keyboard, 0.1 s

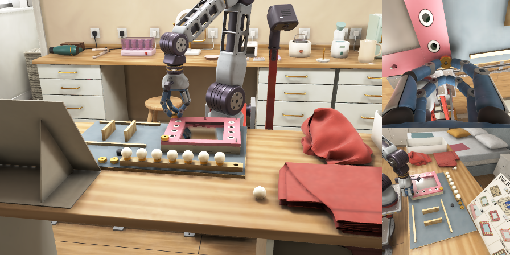R -64 449 1283, 0 100 1, -96 0 28, 16, tips 18 -16 146, 18 16 146, -18 5 142, -18 -5 142. Base. Camera 1314, -1 37 93, 100 2 0

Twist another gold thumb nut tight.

> d3 f1 s1 e8 x15
